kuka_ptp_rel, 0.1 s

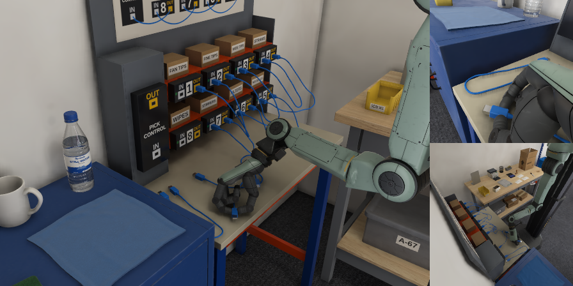R joints 2 -6 97 46 -82 -37, 416 172 3, -34 37 -87, 73 69 0, 2, tips 23 40 128, 24 70 131, 8 52 78, -14 50 70. Torso joints 735. Base. Camera -176 830 714, 63 -61 -48, -69 -72 2

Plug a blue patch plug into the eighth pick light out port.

PTP_REL {A1 0.47, A2 -0.42, A3 1.71, A4 -0.55, A5 0.90, A6 2.82}
GRIP(0.0)
SET_thumb({thumb_x -1.0, thumb_y -5.0, thumb_z 3.0})
SET_index({index_x -1.0, index_y 4.5, index_z 3.6})
SET_middle({middle_x 0.0, middle_y 0.1, middle_z -1.1})
SET_ring({ring_x 0.0, ring_y 0.4, ring_z -1.6})
